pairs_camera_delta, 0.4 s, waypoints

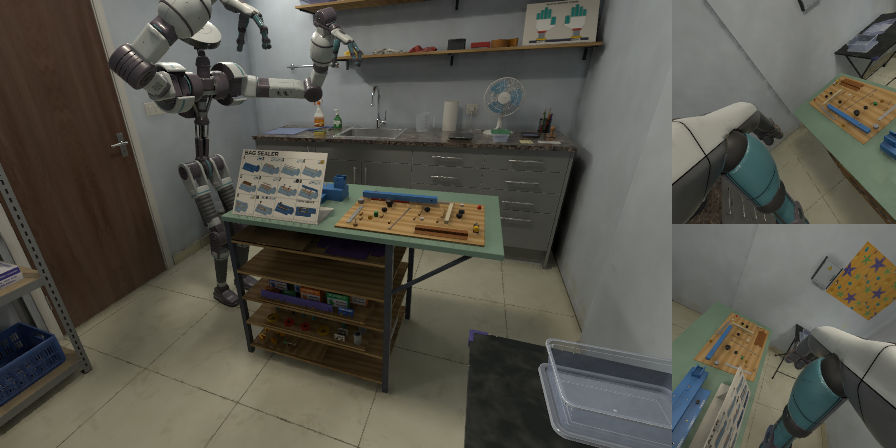R -317 -681 1294, 5 91 40, 85 17 -50, 119, tips 21 -14 152, 30 130 154, 6 130 155. L 47 -837 1769, 5 91 41, -85 -18 50, 119, tips 21 13 152, 30 -130 154, 6 -130 154. Base. Camera 1395, -4 -91 -41

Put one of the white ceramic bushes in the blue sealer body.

R: position x=+4 y=+2 z=-2 rotation rx=+0.5 ry=-0.2 rz=+0.3 | L: position x=+3 y=+3 z=-2 rotation rx=+0.2 ry=-0.2 rz=+0.6
